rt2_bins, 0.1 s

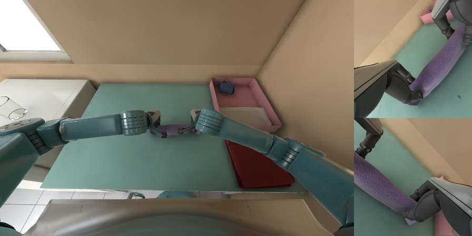R 439 -81 849, 0 -1 -100, 100 -1 0, 14, tips 15 23 125, 22 52 126, 4 52 127. L 434 95 849, 0 0 -100, -99 14 0, 14, tips 15 -24 125, 21 -51 126, 4 -55 126. Base. Head 0 55. Camera 147 0 1333, 57 0 -82, 0 -100 0

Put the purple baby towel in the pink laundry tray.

0 131 128 136 128 128 128 255 128 128 128 128 128 128 128 128 128 131 128 136 128 128 128 254 128 128 128 128 128 128 128 128 128 128 128 128 128 128
